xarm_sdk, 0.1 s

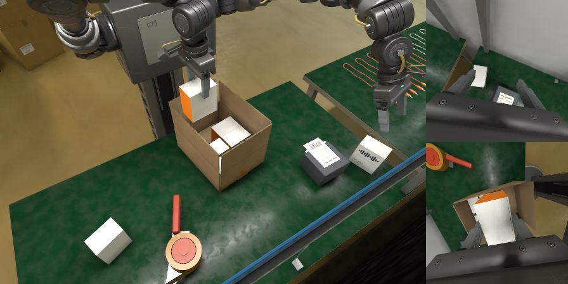R 396 -42 363, 0 0 -100, -100 -8 0, 59. L 747 412 290, 49 8 -87, 16 -99 0, 90. Base. Camera 929 -307 875, -53 30 -79, 52 86 -2
right.set_servo_cartesian([396.0, -42.4, 363.0, -179.9, 0.2, -85.6])
right.set_gripper_position(454)
left.set_servo_cartesian([747.4, 412.3, 289.8, 179.9, -30.1, 9.3])
left.set_gripper_position(693)
base.move(0.0, 0.0, 0.0)

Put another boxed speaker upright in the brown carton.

right.set_servo_cartesian([395.6, -44.4, 363.4, -179.9, 0.3, -85.6])
right.set_gripper_position(431)
left.set_servo_cartesian([747.1, 410.0, 290.8, 180.0, -30.1, 9.2])
base.move(0.0, 0.0, 3.7)
